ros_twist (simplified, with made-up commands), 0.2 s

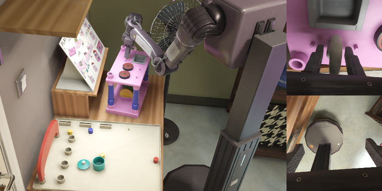R 410 -170 1220, 0 0 -100, 0 -100 0, 110. L 582 222 1016, 10 11 -99, -72 69 0, 37. Base. Camera -755 1026 1995, 64 -45 -63, -53 -85 7

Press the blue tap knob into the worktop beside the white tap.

right_twist: {linear: {x: -0.002, y: 0.001, z: 0.001}, angular: {x: 0.00, y: 0.00, z: 0.00}}
right_gripper: {position: 0.110}
left_twist: {linear: {x: -0.003, y: 0.000, z: 0.097}, angular: {x: 0.00, y: 0.00, z: 0.00}}
left_gripper: {position: 0.037}
cmd_vel: {linear: {x: 0.000, y: 0.000}, angular: {z: 0.00}}
